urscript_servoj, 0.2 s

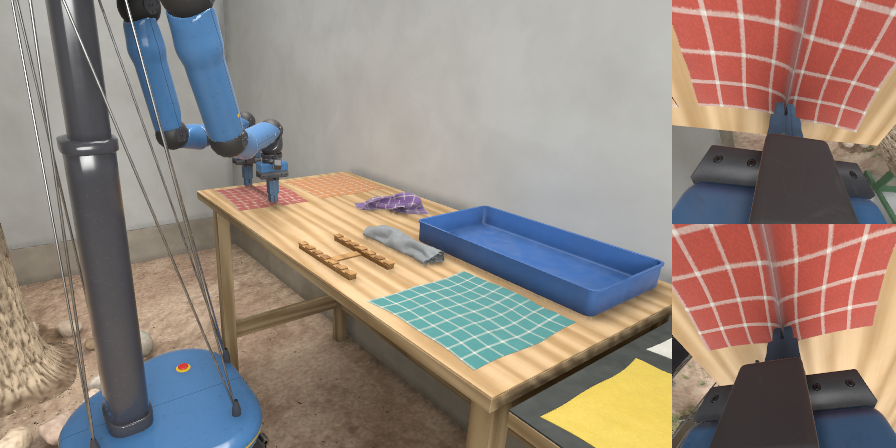R joints -45 20 72 0 -92 -42, 424 122 25, 1 0 -100, 100 -6 1, 3. L joints 23 5 93 0 -97 -116, 440 368 24, 1 0 -100, -100 6 -1, 3. Torso joints 735. Base. Camera -262 -1316 478, 52 79 -32, 84 -54 1
servoj([-0.7788, 0.3539, 1.2597, -0.0058, -1.6052, -0.7338]) # right
rq_move(247) # right
servoj([0.4025, 0.0876, 1.6185, 0.0031, -1.6982, -2.0312]) # left
rq_move(248) # left
set_torso([0.735])
set_base([0.000, 0.000, 0.0000])

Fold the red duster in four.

servoj([-0.7834, 0.3467, 1.3054, -0.0157, -1.6378, -0.7302]) # right
rq_move(240) # right
servoj([0.4056, 0.0794, 1.6660, 0.0086, -1.7199, -2.0334]) # left
rq_move(241) # left
set_base([0.000, 0.000, 0.0003])
